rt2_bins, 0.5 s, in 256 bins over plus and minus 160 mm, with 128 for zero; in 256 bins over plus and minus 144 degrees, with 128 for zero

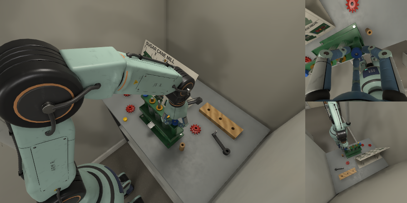R 440 -30 1050, 1 0 -100, -83 -56 -1, 33, tips 0 -24 146, 22 12 146, -21 12 146. Base. Camera 193 -245 1659, 32 48 -82, 77 -63 -7

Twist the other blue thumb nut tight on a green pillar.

0 128 128 131 128 128 182 192 128 127 128 128 128 128 127 128 128 128 128 128
